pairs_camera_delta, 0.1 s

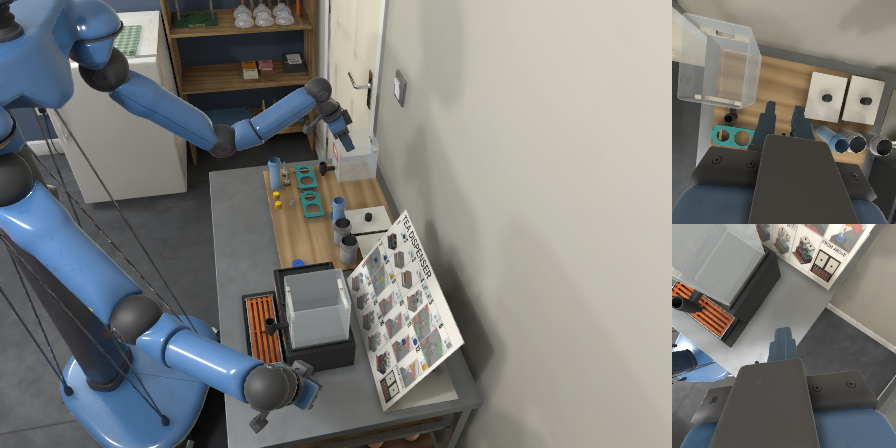R -54 335 1078, 29 26 92, 84 40 -37, 0. L 39 -255 1646, 40 59 71, 22 69 -69, 24. Base. Camera 1194, 3 -72 -70

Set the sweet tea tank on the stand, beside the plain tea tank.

R: position x=+0 y=+0 z=+0 grip=+1 | L: position x=+5 y=-13 z=+51 | base forward=+0 left=+0 turn_left=+0.0
